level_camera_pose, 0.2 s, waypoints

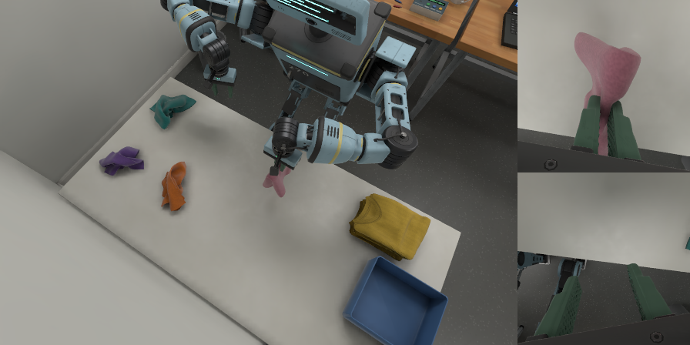R -134 939 772, 0 100 -1, -98 1 20, 50. L 80 903 433, 0 100 1, -84 0 55, 10. Base. Camera 1898, 1 91 41, 100 -1 0
R466735443500600499402501520050 L520726358500600501416500555010 B500500500

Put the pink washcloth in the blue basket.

L520726358500600501416500555001 B512534500
